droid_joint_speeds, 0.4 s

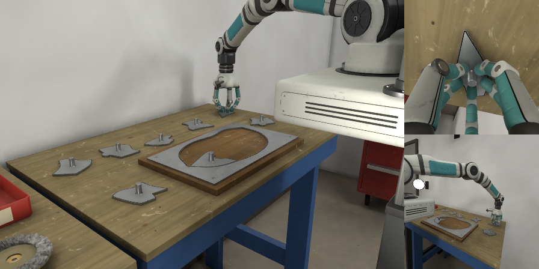R joints 26 72 48 0 60 7, 707 -311 25, 0 1 -100, 84 -55 0, 27, tips 0 -22 147, 20 -6 147, 13 18 147, -12 17 147, -22 -7 147. Torso joints 770. Base. Camera -162 757 380, 65 -69 -32, -73 -68 -1

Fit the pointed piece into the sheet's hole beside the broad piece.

[0.00, 0.01, -0.01, 0.00, 0.00, 0.00, 0.93, 0.000, 0.016, 0.000, -0.014, 0.005, 0.001, -0.008, -0.014, 0.001, 0.008, -0.013, 0.000, 0.017, 0.005, 0.001, 0.000, 0.000, 0.000, 0.000]
